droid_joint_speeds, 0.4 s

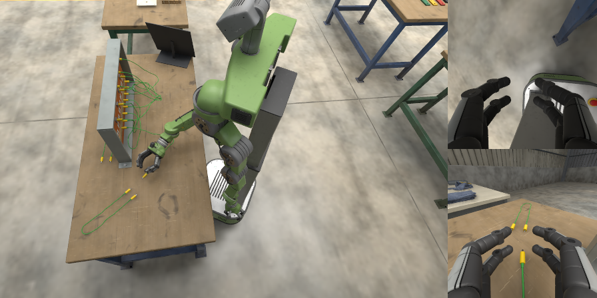R joints -48 -7 55 20 104 -35 -7, 395 334 921, 19 94 -29, 98 -19 0, 34, tips 18 -25 146, 18 25 146, -18 25 147, -18 -25 147. L joints -17 -51 34 21 1 -24 -153, -147 275 571, -27 11 -96, 96 1 -27, 40, tips 18 28 147, 18 -28 147, -18 -28 147, -18 28 147. Torso joints 808. Base. Camera -113 711 2112, 12 -48 -87, -92 -38 8

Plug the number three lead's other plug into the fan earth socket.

[0.00, 0.04, -0.02, -0.03, -0.02, -0.01, 0.02, 0.73, 0.000, 0.000, 0.000, 0.000, 0.000, 0.000, 0.000, 0.000, 0.000, 0.000, 0.000, 0.000, -0.01, 0.00, 0.00, 0.00, 0.01, 0.00, 0.00, 0.68, 0.000, 0.000, 0.000, 0.000, 0.000, 0.000, 0.000, 0.000, 0.000, 0.000, 0.000, 0.000, 0.000, 0.000, 0.000, 0.000]
